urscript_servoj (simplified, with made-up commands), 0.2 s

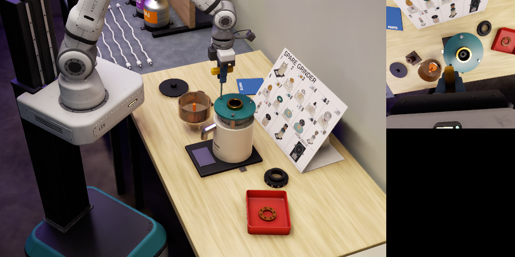R joints -36 18 115 -1 46 -13, 428 267 299, 1 -1 -100, 76 -65 1, 16. Torso joints 574. Base. Camera 1201 -1017 1343, -43 63 -64, 82 57 0
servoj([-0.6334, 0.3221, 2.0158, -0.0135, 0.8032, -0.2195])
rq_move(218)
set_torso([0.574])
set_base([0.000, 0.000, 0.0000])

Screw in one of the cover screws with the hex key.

servoj([-0.6323, 0.3252, 2.0181, -0.0043, 0.7922, 0.2616])
rq_move(254)
set_base([0.000, 0.000, 0.0005])
